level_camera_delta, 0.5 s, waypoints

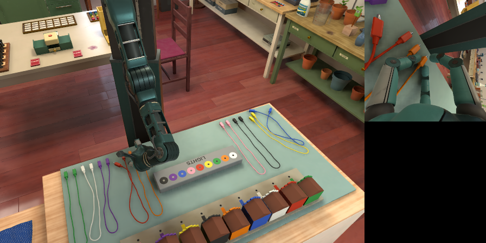R -176 828 679, -34 56 76, 68 -41 61, 23, tips 0 -20 152, 17 10 153, -17 10 153. Base. Camera 1708, 0 70 72, 100 0 0

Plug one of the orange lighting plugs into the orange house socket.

R500501500500500500488t500507501i494496500m505497500 B500500500
